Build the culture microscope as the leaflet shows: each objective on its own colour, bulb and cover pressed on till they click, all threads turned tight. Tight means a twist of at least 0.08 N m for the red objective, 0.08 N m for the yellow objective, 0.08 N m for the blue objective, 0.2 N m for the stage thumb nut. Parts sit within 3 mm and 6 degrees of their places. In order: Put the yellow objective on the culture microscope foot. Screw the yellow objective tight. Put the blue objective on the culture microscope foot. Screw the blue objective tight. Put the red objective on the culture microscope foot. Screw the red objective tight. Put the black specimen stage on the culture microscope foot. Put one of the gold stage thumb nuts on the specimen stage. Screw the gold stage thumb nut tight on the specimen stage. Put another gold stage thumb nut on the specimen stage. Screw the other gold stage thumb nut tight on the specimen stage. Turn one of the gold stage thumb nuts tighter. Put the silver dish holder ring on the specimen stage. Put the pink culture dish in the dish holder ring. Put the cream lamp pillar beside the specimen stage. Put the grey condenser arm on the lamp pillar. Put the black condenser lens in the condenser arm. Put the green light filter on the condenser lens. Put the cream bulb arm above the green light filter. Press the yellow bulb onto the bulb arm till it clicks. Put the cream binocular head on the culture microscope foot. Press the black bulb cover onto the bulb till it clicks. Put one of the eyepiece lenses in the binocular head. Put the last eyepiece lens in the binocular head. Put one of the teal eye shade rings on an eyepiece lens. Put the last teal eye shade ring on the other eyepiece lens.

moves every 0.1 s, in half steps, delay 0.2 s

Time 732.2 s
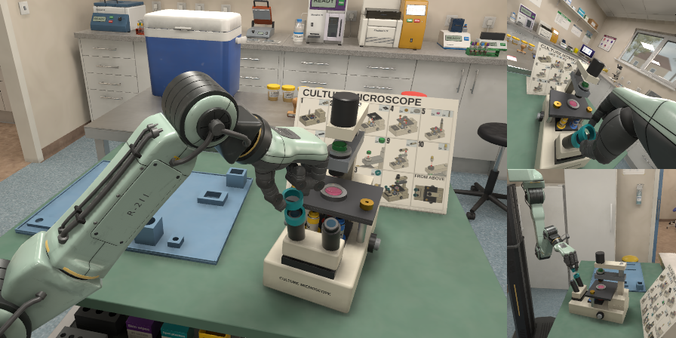C528 R521589387517595525583472549018t519530649i520579650m508554576r487551567e427598330

R529528498
R509520504
R502508504499502498500
hold
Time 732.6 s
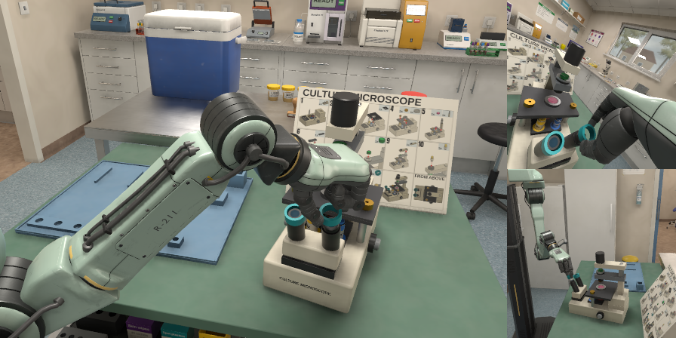C528 R534593383520594526587471540018t519530649i520579650m508554576r487551567e430597330

hold
hold
hold
hold
hold
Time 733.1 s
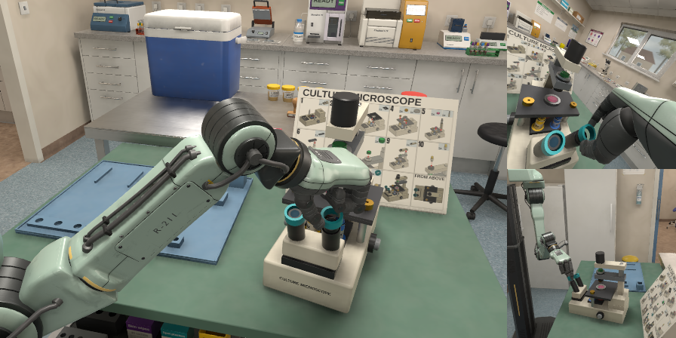C528 R534594383521594525587470539018t519530649i520579650m508554576r487551567e430597330

R501504502
R500508504
R500510504
R502510504
R502508504
R502508504
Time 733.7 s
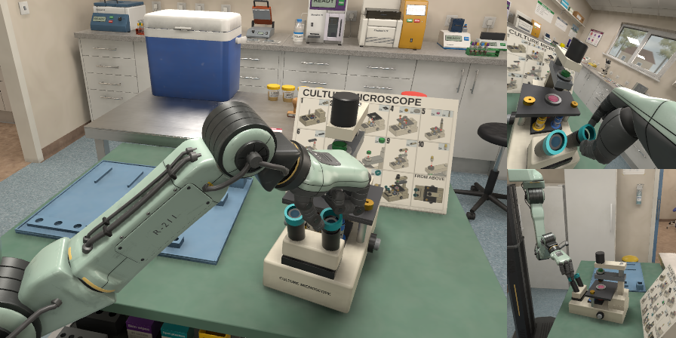C528 R534595384521594525587470539018t519530649i520579650m508554576r487551567e429597330

R502510504
hold
R498502501
hold
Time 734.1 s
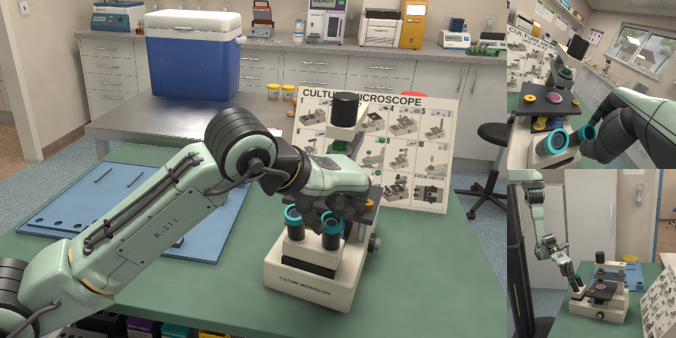C528 R534597384521594525587470539018t519530649i520579650m508554576r487551567e428597330

R500500500
hold
Rt501505499i501495499
Rt500501500i500499500
Rt500499500i500501500
